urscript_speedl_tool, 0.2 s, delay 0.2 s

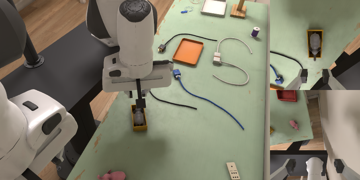R -170 360 120, 0 100 0, -54 0 -84, 80. L -4 516 437, 0 100 -1, -99 0 -10, 30. Camera 610, -2 75 66, 100 2 0

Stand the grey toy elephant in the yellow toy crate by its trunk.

speedl(in_tool([0.000, 0.000, 0.000, 0.00, 0.00, 0.00]), a=5) # right
rq_move(0) # right
speedl(in_tool([-0.002, 0.000, -0.099, 0.00, 0.00, 0.00]), a=5) # left
rq_move(158) # left
